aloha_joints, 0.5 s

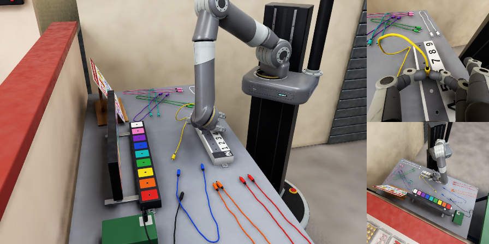R joints 32 51 21 119 -78 90 -113, 286 -217 859, -72 -41 -56, -48 88 -3, 4, tips 0 -15 159, 30 95 177, 0 12 161, -30 94 177. Torso joints 779. Base. Camera 1370 367 1535, -74 -47 -48, -53 85 -1
[0.567, 0.896, 0.361, 2.084, -1.362, 1.567, -1.966, 0.03, 0.000, -0.015, 0.159, 0.030, 0.095, 0.177, 0.000, 0.012, 0.161, -0.030, 0.094, 0.177, 0.779, 0.000, 0.000, 0.000]

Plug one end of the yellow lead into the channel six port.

[0.562, 0.918, 0.357, 2.073, -1.365, 1.558, -1.955, 0.00, 0.000, 0.006, 0.144, 0.030, 0.095, 0.177, 0.000, -0.018, 0.139, -0.030, 0.094, 0.177, 0.778, 0.000, 0.000, 0.000]
